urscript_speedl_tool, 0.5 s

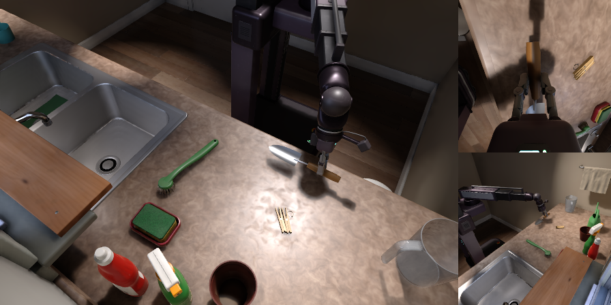R 257 692 464, -2 91 -40, -50 -36 -79, 18. Camera 748, 0 80 60, 100 0 0

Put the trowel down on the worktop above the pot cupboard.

speedl(in_tool([-0.013, -0.025, 0.066, 0.00, 0.00, 0.00]), a=5)
rq_move(252)
